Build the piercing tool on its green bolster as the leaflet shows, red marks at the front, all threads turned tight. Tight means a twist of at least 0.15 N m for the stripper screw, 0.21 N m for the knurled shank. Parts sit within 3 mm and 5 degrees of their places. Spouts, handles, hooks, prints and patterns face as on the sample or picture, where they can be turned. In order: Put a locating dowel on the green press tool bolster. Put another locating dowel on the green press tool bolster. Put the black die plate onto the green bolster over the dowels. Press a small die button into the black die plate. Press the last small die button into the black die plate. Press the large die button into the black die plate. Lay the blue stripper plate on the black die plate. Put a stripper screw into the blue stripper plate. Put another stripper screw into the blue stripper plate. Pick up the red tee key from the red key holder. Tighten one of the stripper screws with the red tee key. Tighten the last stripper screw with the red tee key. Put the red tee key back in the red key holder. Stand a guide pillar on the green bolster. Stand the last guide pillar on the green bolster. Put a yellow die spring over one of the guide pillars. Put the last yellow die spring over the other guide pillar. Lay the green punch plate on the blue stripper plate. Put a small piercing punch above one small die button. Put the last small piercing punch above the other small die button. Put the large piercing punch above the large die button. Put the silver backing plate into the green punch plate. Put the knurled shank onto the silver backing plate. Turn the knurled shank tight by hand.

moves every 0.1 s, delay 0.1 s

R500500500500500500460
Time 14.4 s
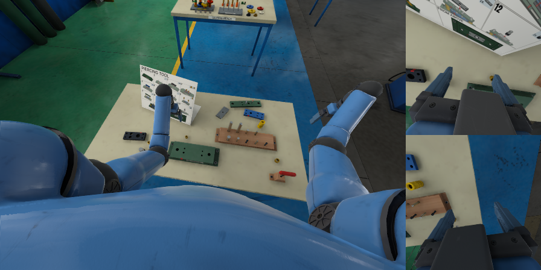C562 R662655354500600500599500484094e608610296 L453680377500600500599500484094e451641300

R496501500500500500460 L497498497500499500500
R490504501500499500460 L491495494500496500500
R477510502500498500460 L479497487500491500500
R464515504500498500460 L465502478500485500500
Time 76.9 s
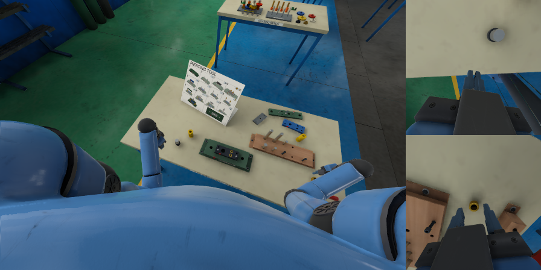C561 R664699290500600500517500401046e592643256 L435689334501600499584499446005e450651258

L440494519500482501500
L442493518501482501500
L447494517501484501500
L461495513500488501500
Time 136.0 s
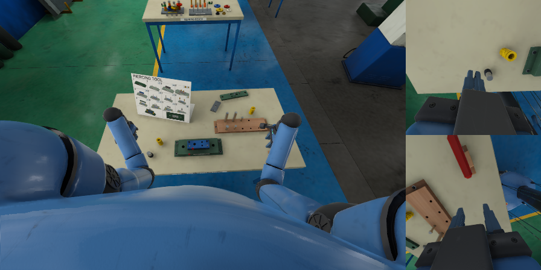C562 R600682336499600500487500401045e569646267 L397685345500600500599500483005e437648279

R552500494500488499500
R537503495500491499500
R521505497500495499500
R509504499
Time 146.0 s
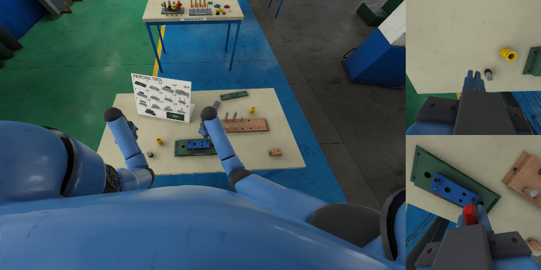C561 R507686348500600500579500561021e540642277 L397685345500600500599500483005e437648279

R500500500500558500500
R500500500500558500500
R500500500500558499500
R500500500500558499500
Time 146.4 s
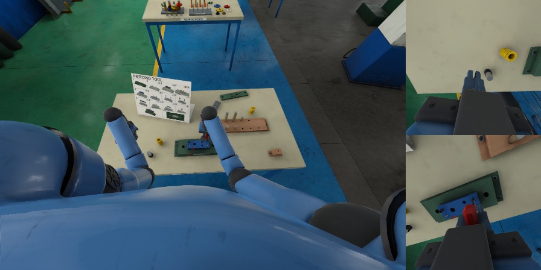C561 R507686348499600500597501477021e540642277 L397685345500600500599500483005e437648279

R500500500500559500500
R500500500500558500500
R500500500500558500500
R500500500500558500500
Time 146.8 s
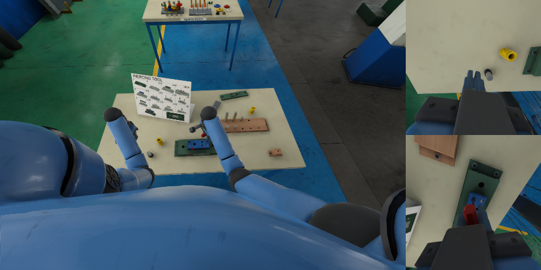C562 R507686348500600500544500410021e540642277 L397685345500600500599500483005e437648279

R501500500500559500500
R501500500499558500500
R501500500499558500500
R501499500500553499500
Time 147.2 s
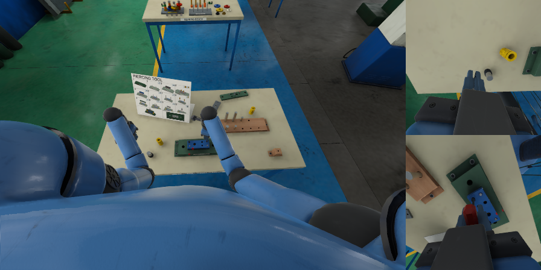C561 R507686348499600500459500409021e540642277 L397685345500600500599500483005e437648279

R500495500500527499500
R500491500500497500500
R500492500500469500500
R500497499500451500500
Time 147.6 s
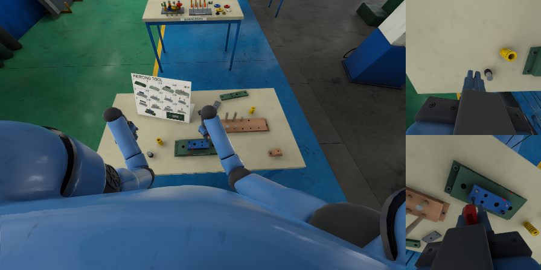C562 R507684348500600500426500433021e540642277 L397685345500600500599500483005e437648279

R500499499500444500500
R500499499500443500500
R500500500500442500500
R500500499500443500500
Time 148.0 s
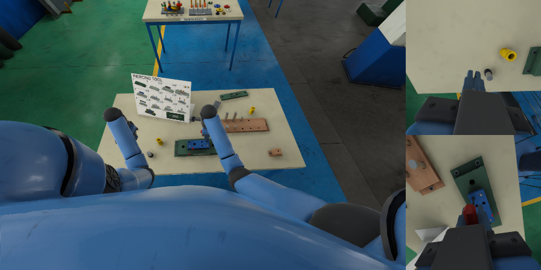C561 R507683348500600500496500400021e540642277 L397685345500600500599500483005e437648279

R500499499500443500500
R500499499500442500500
R500500500500443500500
R500500500500443500500
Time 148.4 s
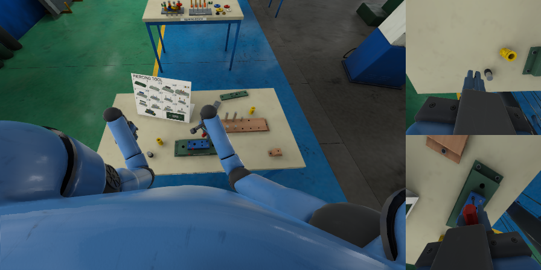C561 R507683348500600500574500433021e540642277 L397685345500600500599500483005e437648279

R500499500500442500500
R501499499500442500500
R501500499500443500500
R501500500500443500500
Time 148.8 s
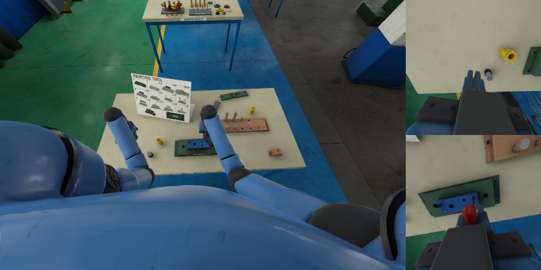C562 R507684348500600500599500513021e540642277 L397685345500600500599500483005e437648279

R500499500500443500500
R500499500500442500500
R500499500500442500500
R501500500500443500500
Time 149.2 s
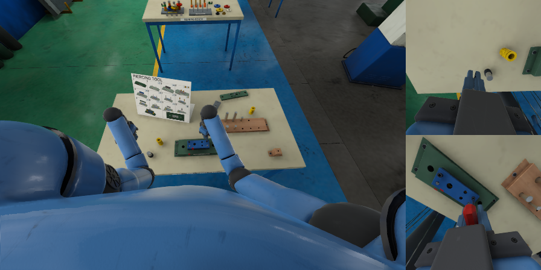C561 R507684348500600500553500585021e540642277 L397685345500600500599500483005e437648279

R501500500500443500500
R500500500500442500500
R500499501500443500500
R500499501500443500500
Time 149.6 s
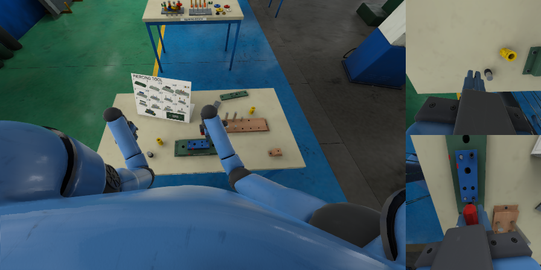C562 R508684348500600500469500595021e540642277 L397685345500600500599500483005e437648279

R500499500500443500500
R500500500500447500500
R500502500500466501500
R500504500
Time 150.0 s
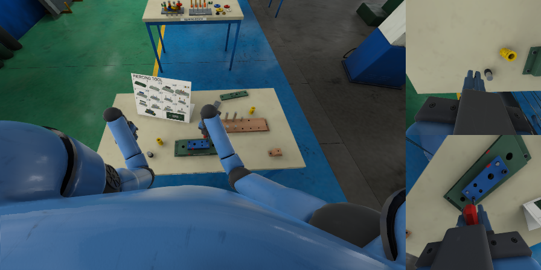C562 R508684348500600500409501540021e540642277 L397685345500600500599500483005e437648279

R500506499500498500500
R500506499
hold
hold
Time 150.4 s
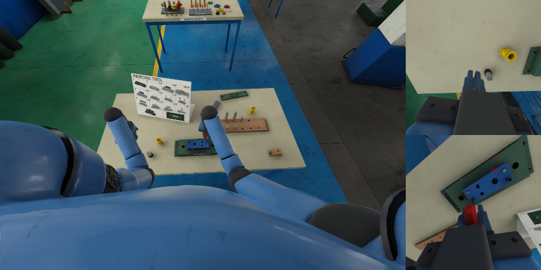C562 R507686348500600500405500530021e540642277 L397685345500600500599500483005e437648279

hold
R501500500500525500500
R501500499500550500500
R501500499500558500500
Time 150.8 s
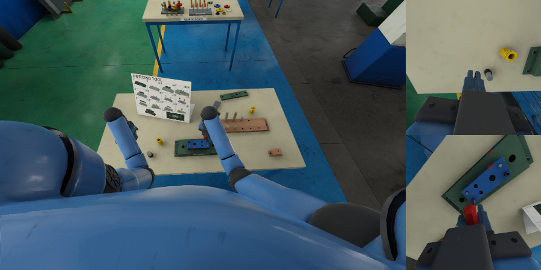C562 R508686348499600500416500554021e540642277 L397685345500600500599500483005e437648279

R500500499500558500500
R500500499499559500500
R500500499499559500500
R500500499499559500500
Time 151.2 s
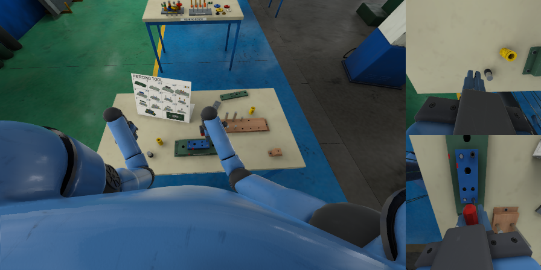C561 R508686348499600500488500599021e540642276 L397685345500600500599500483005e437648279

R500500499499559500500
R500500499500559500500
R500500499500558500500
R500500500499559500500
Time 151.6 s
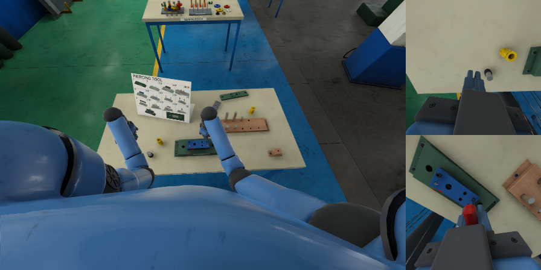C562 R508686348500600500570500571021e540642276 L397685345500600500599500483005e437648279

R500500500499559500500
R500500500500558500500
R500500500500559499500
R500500500500559500500
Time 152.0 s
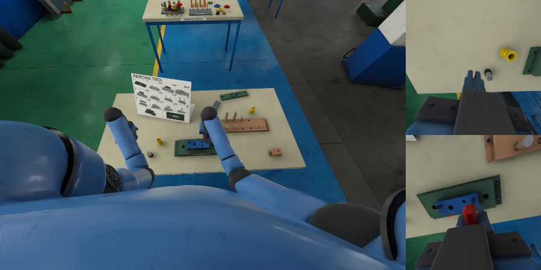C562 R507686348500600500600500490021e540642276 L397685345500600500599500483005e437648279

R500500500500559500500
R500500500500559500500
R500500500500558500500
R500500500500559500500
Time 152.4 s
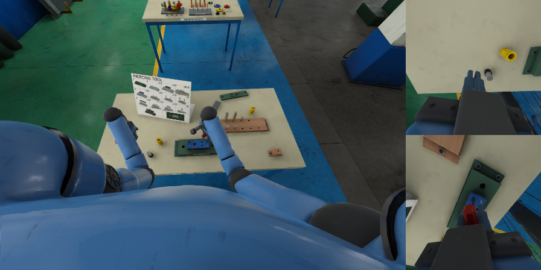C561 R507686348500600500555500416021e540642276 L397685345500600500599500483005e437648279

R500500500499559500500
R501500500499558500500
R501500500500559500500
R501500500500559499500
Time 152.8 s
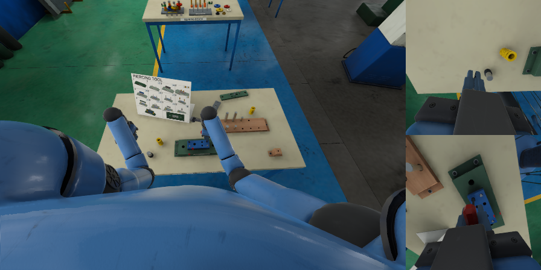C562 R507686348499600500469500405021e540642277 L397685345500600500599500483005e437648279

R501499500499554499500
R501495500500527500500
R500491500500496500500
R500492500500469499500
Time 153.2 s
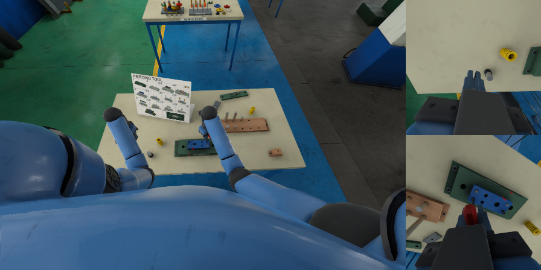C562 R507685348499600500423499436021e540642277 L397685345500600500599500483005e437648279

R500497499500451500500
R499499499500444500500
R499500500500443500500
R500500500500443500500
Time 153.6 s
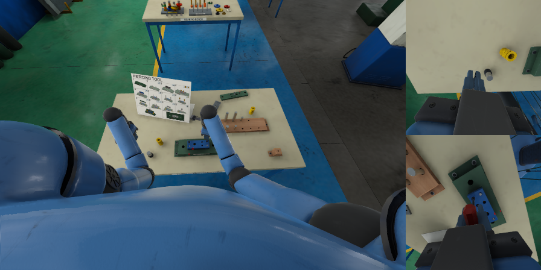C561 R507684348500600500485500401021e540642277 L397685345500600500599500483005e437648279

R500499499500443500500
R500499499500442500500
R500500499500442500500
R501500499500443500500
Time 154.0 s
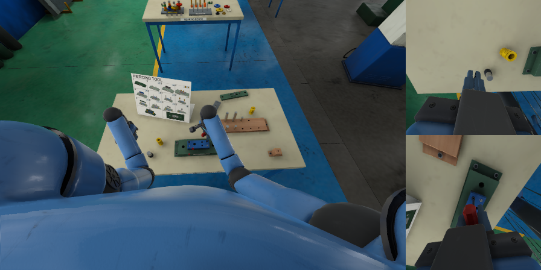C562 R507684348500600500566500425021e540642277 L397685345500600500599500483005e437648279

R501499499500443500500
R500499500500442500500
R500500500500442500500
R500500500500443500500
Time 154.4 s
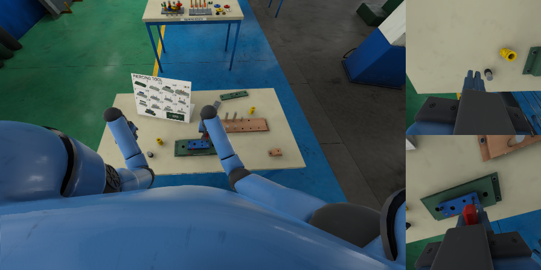C561 R507684348500600500600500503021e540642277 L397685345500600500599500483005e437648279

R501499500500443500500
R501499500500442500500
R501499500500443500500
R500500500500443500500
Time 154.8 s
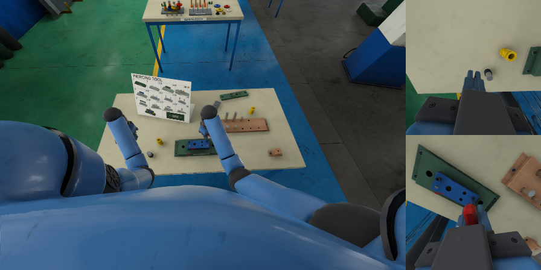C561 R508684348500600500562500578021e540642277 L397685345500600500599500483005e437648279

R500500500500443500500
R500499500500443500500
R500499500500443500500
R500499500500442500500
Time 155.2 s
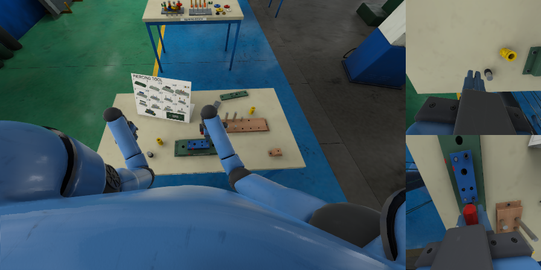C562 R508684348500600500481500598021e540642277 L397685345500600500599500483005e437648279

R500500500500442500500
R500500500500443500500
R500500500501447500500
R500502500501467500500
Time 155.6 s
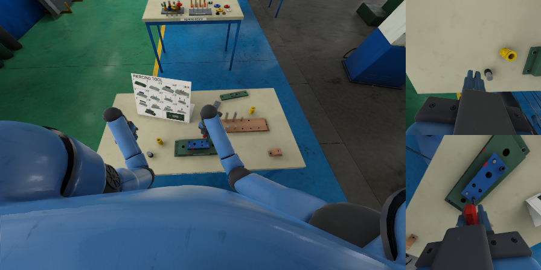C561 R508684348500600500413500549021e540642277 L397685345500600500599500483005e437648279

R500504500500488500500
R500505500
R500505500
hold
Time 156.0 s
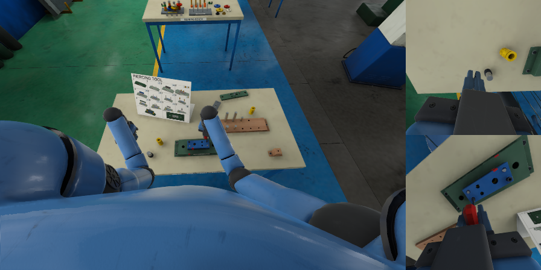C561 R507686348500600500405500530021e540642277 L397685345500600500599500483005e437648279

R501501500
hold
hold
R501500499500525500500
R501500499500549500500
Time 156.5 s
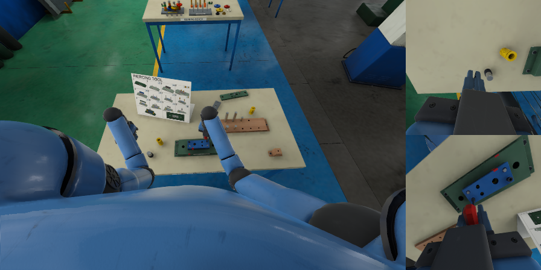C561 R508686348500600500405500531021e540642277 L397685345500600500599500483005e437648279

R501500499499558500500
R500500499499558500500
R500500499500559499500
R500500499500559499500
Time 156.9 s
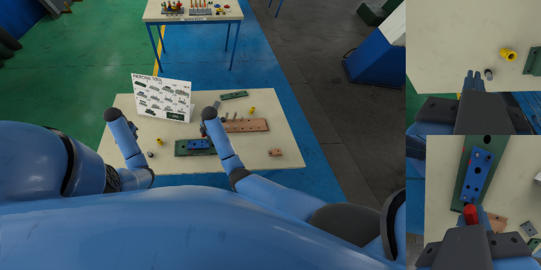C562 R508686348499600500456500590021e540642276 L397685345500600500599500483005e437648279

R500500499499559500500
R500500499499559500500
R500500499500559500500
R500500499500558500500
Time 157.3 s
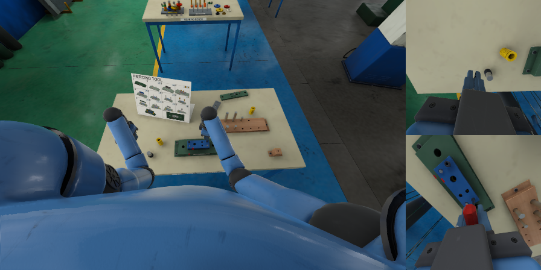C561 R508686348500600500543500590021e540642276 L397685345500600500599500483005e437648279

R500500500500559500500
R500500500500559500500
R500500500500559500500
R500500500500559500500
